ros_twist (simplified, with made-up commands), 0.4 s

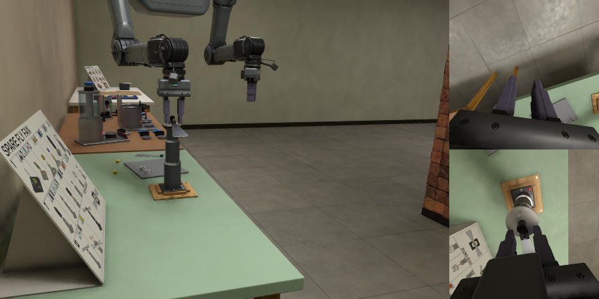R 517 -181 244, -2 0 -100, 19 98 -1, 31. L 264 257 274, -1 0 -100, 74 -67 0, 27. Base. Camera 1653 -607 438, -86 46 -23, 47 88 3

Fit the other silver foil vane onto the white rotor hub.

right_twist: {linear: {x: -0.017, y: 0.005, z: 0.065}, angular: {x: 0.00, y: 0.00, z: 0.02}}
right_gripper: {position: 0.031}
left_twist: {linear: {x: 0.000, y: 0.000, z: 0.000}, angular: {x: 0.00, y: 0.00, z: 0.00}}
left_gripper: {position: 0.027}
cmd_vel: {linear: {x: 0.000, y: 0.000}, angular: {z: 0.000}}
